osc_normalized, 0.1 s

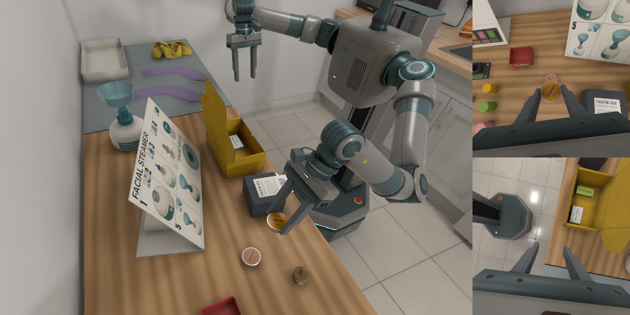R 550 -147 218, 0 17 -98, 100 0 0, 63. L 758 460 153, 48 1 -88, 1 -100 -1, 53. Base. Camera 1039 751 742, -33 -64 -69, -90 43 3

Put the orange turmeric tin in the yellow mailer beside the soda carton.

[0.000, 0.000, 0.000, 0.000, 0.000, 0.000, 0.00, -0.039, -0.163, -0.016, 0.000, 0.000, 0.000, 0.31, 0.000, 0.000, 0.000]
